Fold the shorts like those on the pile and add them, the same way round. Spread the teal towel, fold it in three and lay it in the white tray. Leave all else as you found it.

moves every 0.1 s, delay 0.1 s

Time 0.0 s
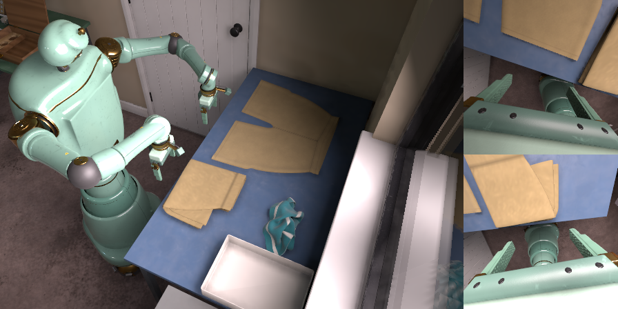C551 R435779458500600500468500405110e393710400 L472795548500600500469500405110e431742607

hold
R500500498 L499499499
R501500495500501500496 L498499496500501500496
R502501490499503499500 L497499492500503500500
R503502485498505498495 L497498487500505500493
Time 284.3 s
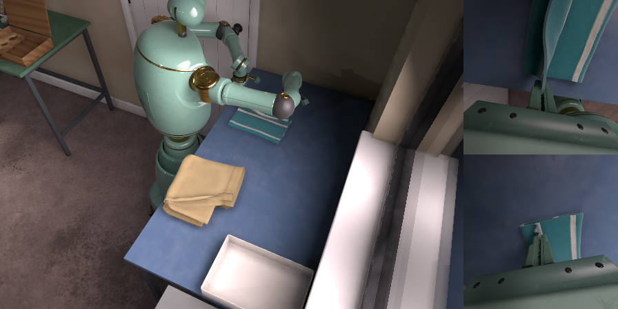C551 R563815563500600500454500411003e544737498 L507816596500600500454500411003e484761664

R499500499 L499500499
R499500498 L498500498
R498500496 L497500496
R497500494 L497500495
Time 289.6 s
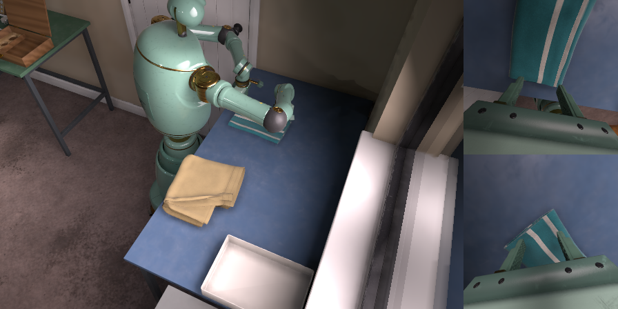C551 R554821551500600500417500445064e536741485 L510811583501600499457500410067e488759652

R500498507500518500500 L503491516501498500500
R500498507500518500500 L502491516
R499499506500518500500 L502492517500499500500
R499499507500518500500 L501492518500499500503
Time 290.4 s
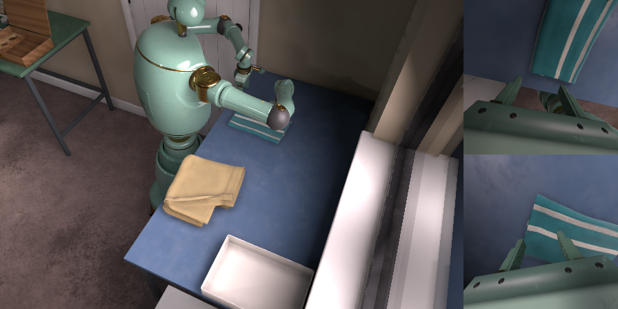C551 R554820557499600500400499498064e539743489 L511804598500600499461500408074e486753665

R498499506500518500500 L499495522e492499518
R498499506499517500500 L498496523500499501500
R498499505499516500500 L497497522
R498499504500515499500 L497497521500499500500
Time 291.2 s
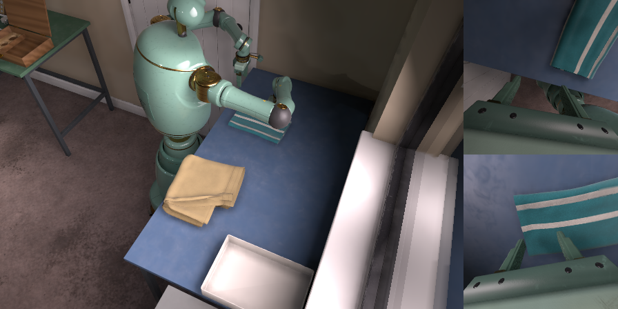C551 R552820561500600500410500543064e541744493 L510801615500600500465500406081e478752680

L499500503
hold
hold
hold
R499502500
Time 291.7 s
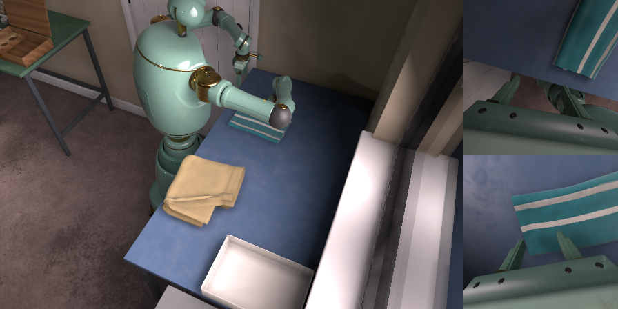C551 R552820561500600500411500546064e541745493 L509801617500600500465500406081e477751681

R499505501
R499508502
R499510501
R499512501
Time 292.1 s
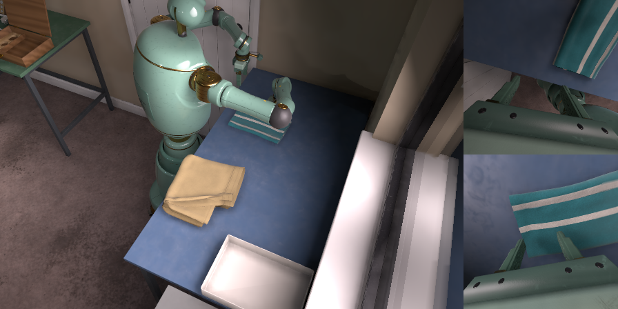C551 R552823562500600500411500546064e542745494 L509801617500600500465500406081e477751681

R499512501e502502503
R499512501
R499511500
R499512499501500500500
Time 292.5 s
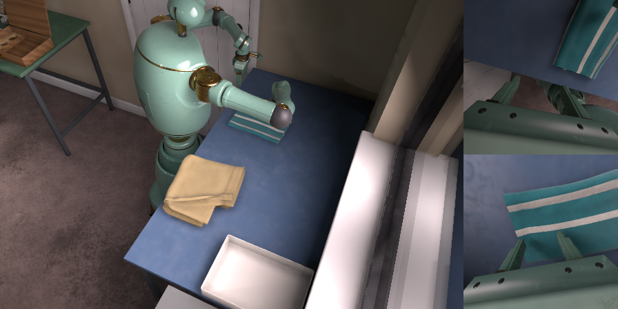C551 R552828562500600500411500546064e543747495 L509801617500600500465500406081e477751681

R500511500
R500509500
R500506500
hold
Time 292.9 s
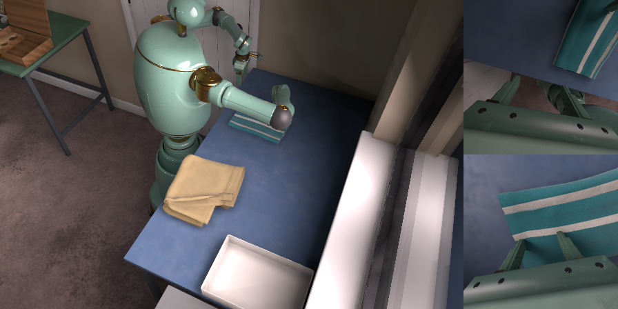C551 R552832562500600500411499546064e543749496 L509801617500600500465500406081e477751681

hold
R499500500
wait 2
R499501500
R499502500
R500503500
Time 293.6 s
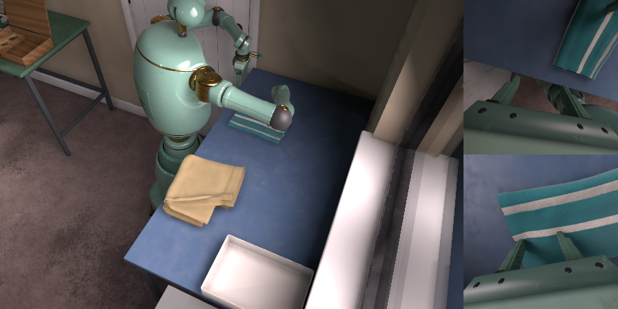C551 R552833562500600500411500546064e543750496 L509801617500600500465500406081e477751681

hold
hold
R499502500
R499503500
hold
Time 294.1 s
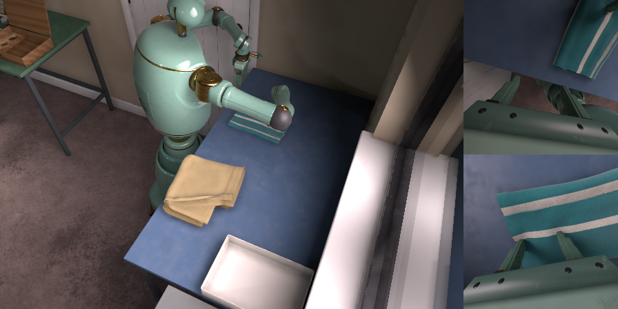C551 R552833562500600500411500546064e543750496 L509801617500600500465500406081e477751681

hold
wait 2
R500503500500500500497
hold
hold
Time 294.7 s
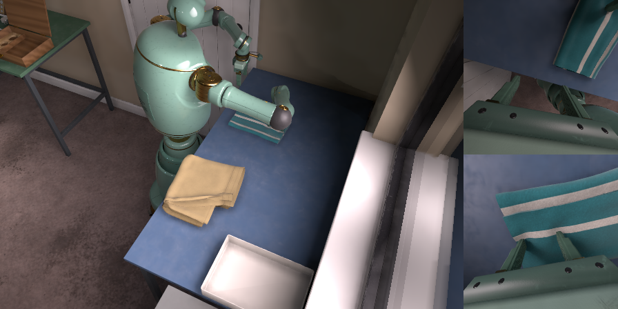C551 R552834562500600500411500546061e543750496 L509801617500600500465500406081e477752681

hold
R499503500500500500494
hold
hold
hold
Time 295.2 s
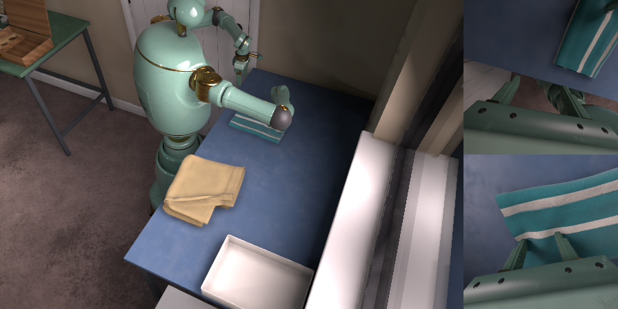C551 R552834562501600500411500546056e543750496 L509801617500600500465500406081e477751681

R500503499500500501496
hold
hold
hold
R500503500500500500495
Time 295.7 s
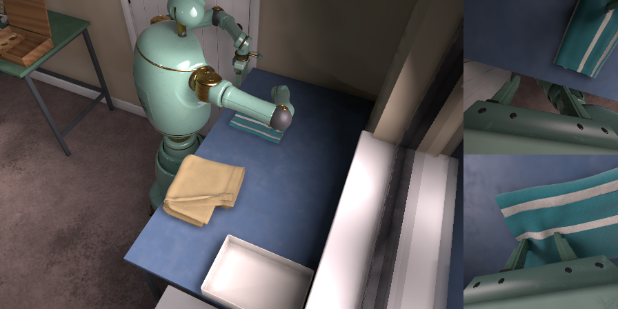C551 R552834562500600500411500546052e543750496 L509801617500600500465500406081e477751681

hold
hold
hold
R499503499500500500495
hold
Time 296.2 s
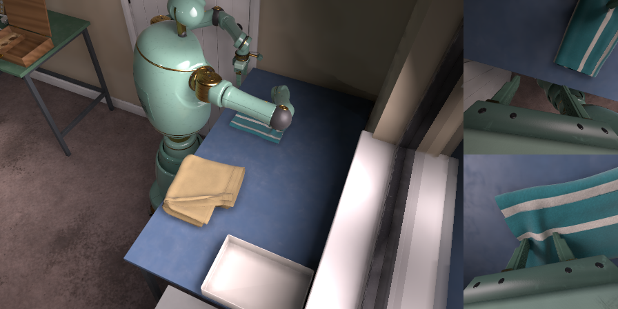C551 R552834562500600500411500546048e543750496 L509801617500600500465500406081e477751681

hold
hold
R500503500500500501495
hold
R500503499500500500500
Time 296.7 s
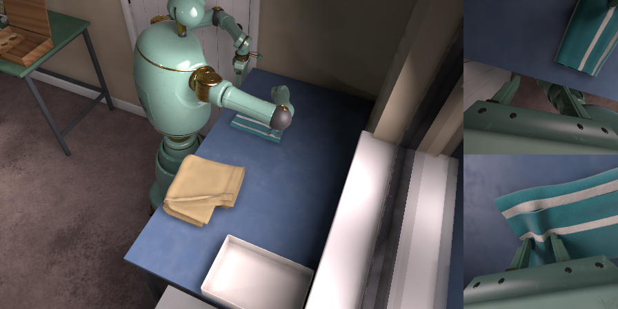C551 R552834562500600500411500546039e543750496 L509801617500600500465500406081e477751681

hold
R500504500500500500495
hold
R499503499
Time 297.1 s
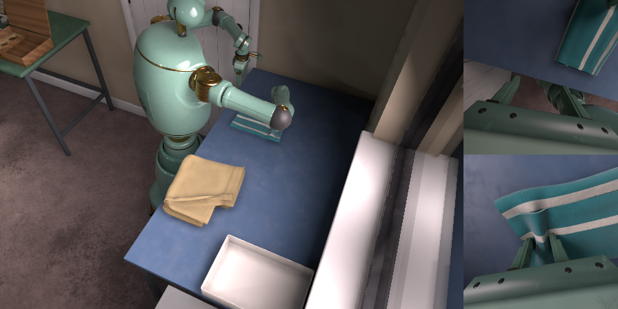C551 R552834562500600500411500546035e543750496 L509801617500600500465500406081e477751681

hold
R500503500500500500495
hold
hold
hold
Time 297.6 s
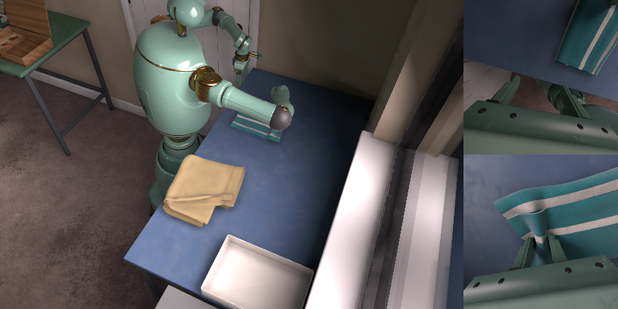C551 R552834562500600500411500546031e543750496 L509801617500600500465500406081e477751681

R500503499500500501494
hold
hold
hold
R499503500500500500494
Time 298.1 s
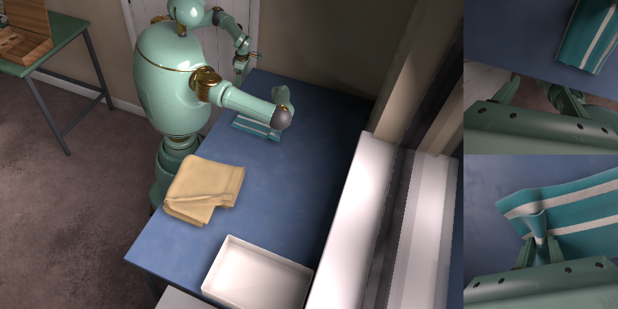C551 R552834562500600501411500546027e543750496 L509801617500600500465500406081e477751681

hold
hold
hold
R500503499500500500494
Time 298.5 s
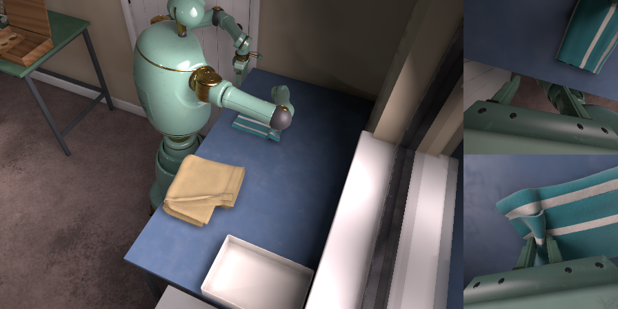C551 R552834562500600501411500546023e543750496 L509801617500600500465500406081e477751681

hold
R500504499500500500492
hold
R500503500
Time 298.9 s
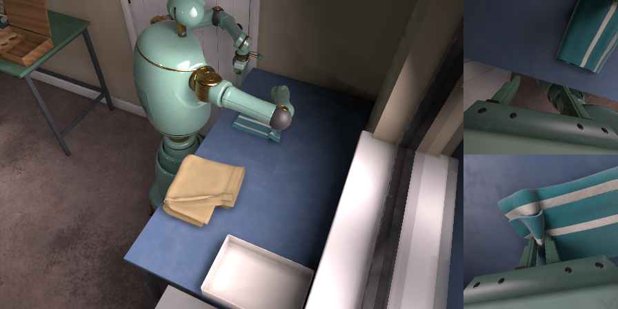C551 R552833562500600501411500546016e543750496 L509801617500600500465500406081e477751681

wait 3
R499502499
R499500499
R499497500
R499492500
R499488501499500500500
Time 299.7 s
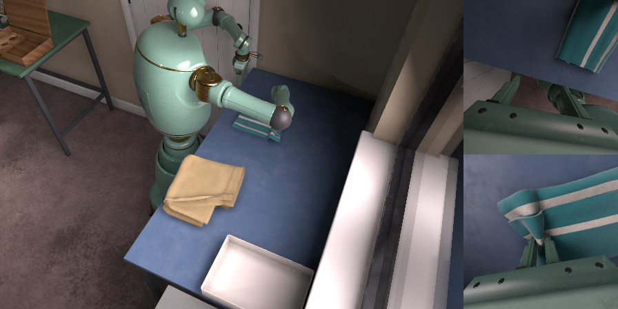C551 R552833562500600501411500546016e543750496 L509801617500600500465500406081e477751681

R498484501
R498481501
R497479501
R496479502
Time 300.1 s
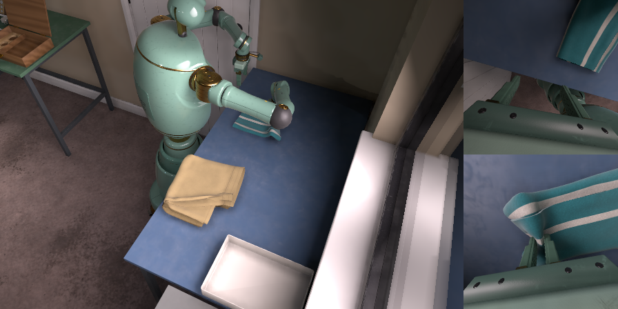C551 R551826562500600500411500546015e542747495 L509801617500600500465500406081e477751681

R495479503
R494479503
R494479503
R494479503
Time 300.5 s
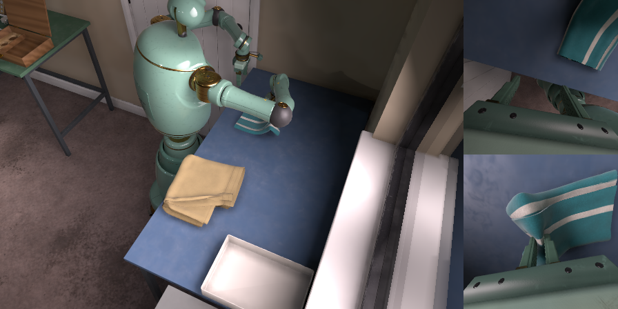C551 R549817564500600500411500546015e542744494 L509801617500600500465500406081e477751681

R494480503
R494480503
R494479503
R494479503
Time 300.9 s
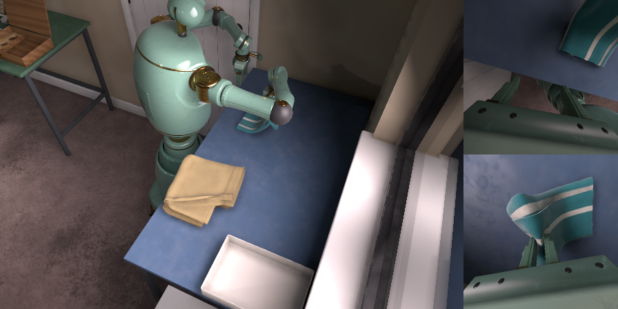C551 R547808565500600500411500546015e542740494 L509801617500600500465500406081e477751681

R495479503
R496479502
R496479501
R497479502
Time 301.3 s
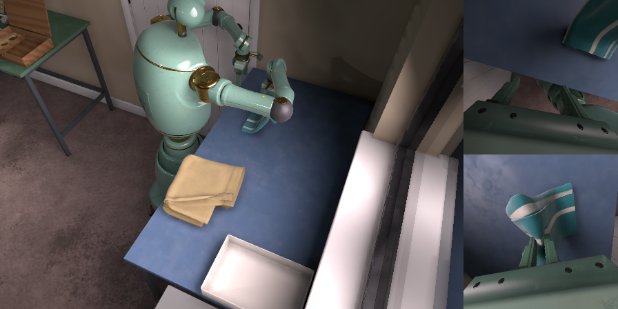C551 R545799566500600500411500546015e542737494 L509801617500600500465500406081e477751681

R497479502
R497478502e500487504
R496478502
R497478501
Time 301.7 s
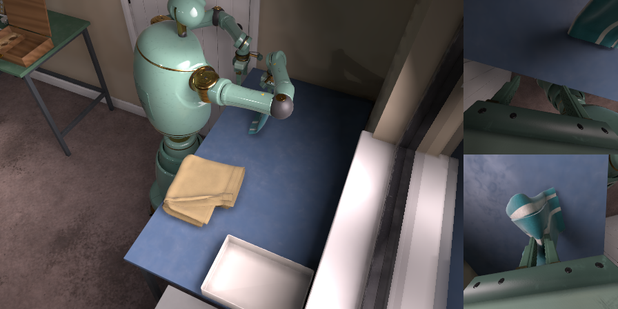C551 R543790567500600500411500546015e542733495 L510801617500600500465500406081e477752681

R497479501
R498480501
R498483501
R498486501
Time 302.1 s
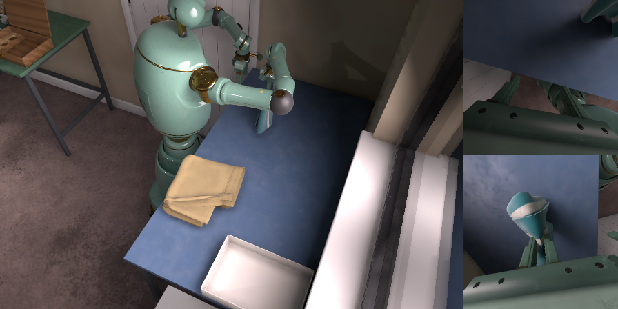C551 R542781567500600500411500546015e541729495 L509801617500600500465500406081e477751681

R499489500
R499492500
R499495500
hold
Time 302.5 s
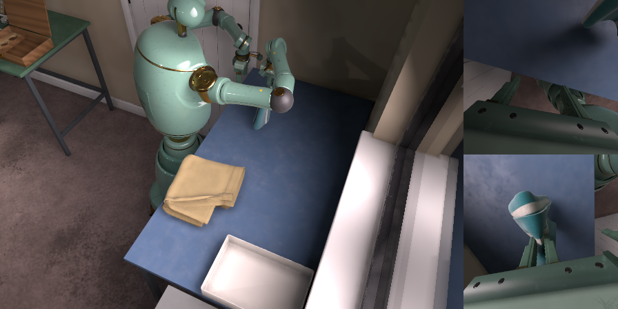C551 R542776568500600500411500546015e541727496 L509801617500600500465500406081e477751681

hold
hold
hold
hold
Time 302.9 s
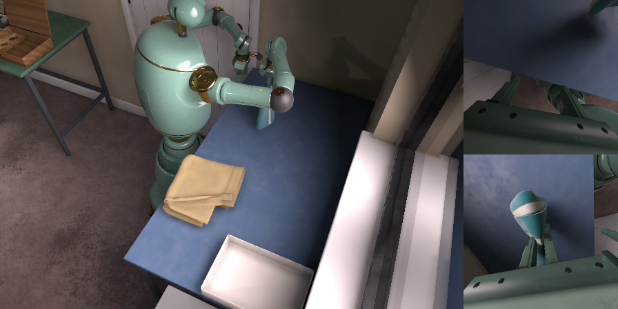C551 R542776568500600500411500546015e541726496 L509801617500600500465500406081e477751681

hold
hold
hold
hold
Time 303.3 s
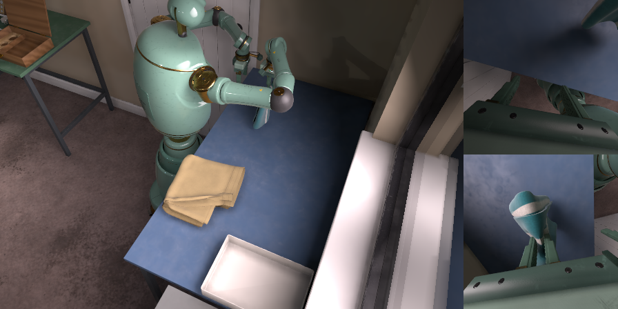C551 R542776568500600500411500546015e541726496 L509801617500600500465500406081e477751681

hold
hold
hold
hold
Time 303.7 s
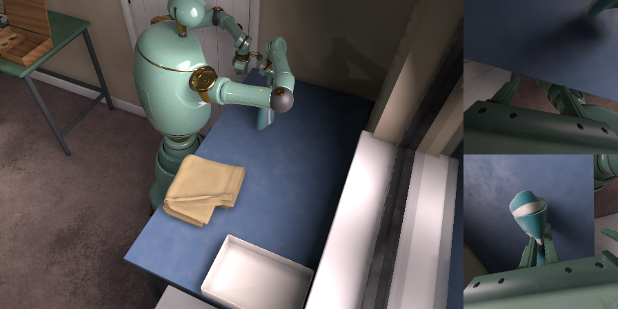C551 R542776568500600500411500546015e541726496 L509801617500600500465500406081e477751681

hold
hold
hold
hold
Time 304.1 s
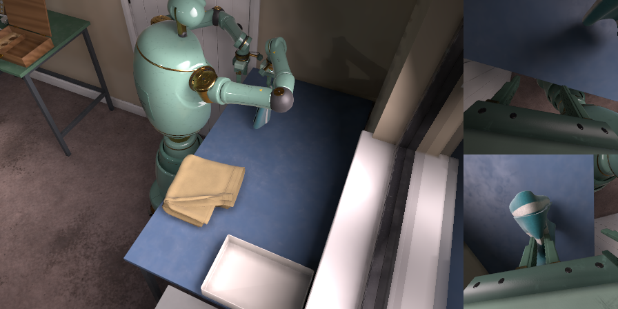C551 R542776568500600500411500546015e541726496 L509801617500600500465500406081e477751681

hold
hold
hold
hold
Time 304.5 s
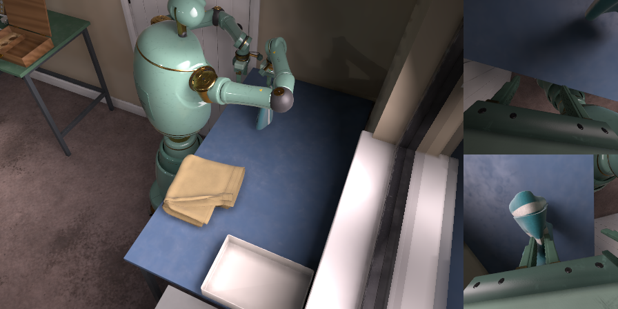C551 R542776568500600500411500546015e541726496 L509801617500600500465500406081e477751681

hold
hold
hold
hold
